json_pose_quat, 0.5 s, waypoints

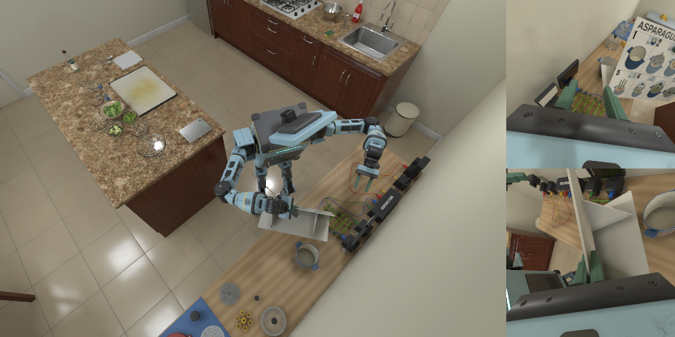R 506 -90 373, -6 67 -74, 79 -42 -45, 3. L 504 300 389, 65 -54 -53, -64 -77 -1, 48. Base. Camera 943 -438 1643, -50 13 -85, 28 96 -2
{"right": {"position": [0.506, -0.090, 0.373], "rotation": [0.338, -0.832, -0.419, -0.134], "gripper": 0.003}, "left": {"position": [0.504, 0.300, 0.389], "rotation": [0.163, 0.820, -0.301, 0.458], "gripper": 0.048}, "base": [0.000, 0.000, 0.000]}

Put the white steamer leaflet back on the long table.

{"right": {"position": [0.505, -0.089, 0.374], "rotation": [0.339, -0.833, -0.416, -0.136], "gripper": 0.000}, "left": {"position": [0.503, 0.300, 0.389]}, "base": [-0.034, 0.064, 0.256]}
